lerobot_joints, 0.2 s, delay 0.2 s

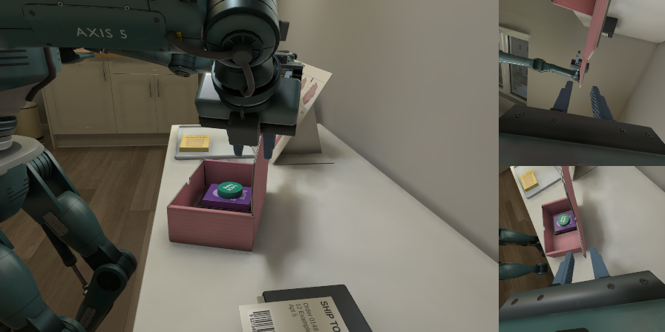R joints 97 34 -100 49 138 -81 -79, 608 -203 1023, -1 64 -77, 100 0 -2, 30. L joints 70 31 -59 47 149 -80 96, 609 129 1067, 0 -100 -7, 100 0 -3, 34. Torso joints 383. Base. Camera 667 -641 1179, -13 91 -39, 99 16 3
{"right_j1.pos": 96.8, "right_j2.pos": 34.5, "right_j3.pos": -100.4, "right_j4.pos": 48.7, "right_j5.pos": 137.8, "right_j6.pos": -81.2, "right_j7.pos": -79.3, "right_grip.pos": 28, "left_j1.pos": 70.1, "left_j2.pos": 31.2, "left_j3.pos": -58.6, "left_j4.pos": 47.2, "left_j5.pos": 149.0, "left_j6.pos": -79.7, "left_j7.pos": 95.6, "left_grip.pos": 31, "t1.pos": 382.7, "forward.pos": 0.0, "left.pos": 0.0, "turn_left.pos": 0.0}

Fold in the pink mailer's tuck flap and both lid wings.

{"right_j1.pos": 94.5, "right_j2.pos": 33.5, "right_j3.pos": -100.6, "right_j4.pos": 50.6, "right_j5.pos": 137.4, "right_j6.pos": -77.2, "right_j7.pos": -78.8, "right_grip.pos": 21, "left_j1.pos": 67.4, "left_j2.pos": 27.9, "left_j3.pos": -52.8, "left_j4.pos": 49.8, "left_j5.pos": 142.6, "left_j6.pos": -76.8, "left_j7.pos": 98.6, "left_grip.pos": 24, "t1.pos": 382.6, "forward.pos": 0.0, "left.pos": 0.0, "turn_left.pos": 0.0}
